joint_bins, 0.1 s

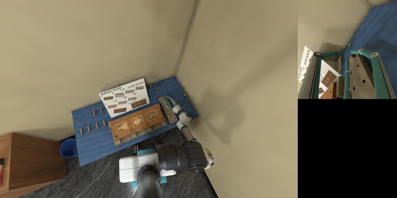R joints -11 29 -16 82 -21 17 -137, 575 -266 72, 89 40 -24, -22 -10 -97, 30, tips 0 -21 199, 19 11 200, -19 11 200. Torso joints 531. Base. Camera 33 -17 1234, 43 -5 -90, -13 -99 0

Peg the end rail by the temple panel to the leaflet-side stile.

127 130 128 132 127 125 131 45 128 128 128 128 128 128 128 128 128 128 128 128 128
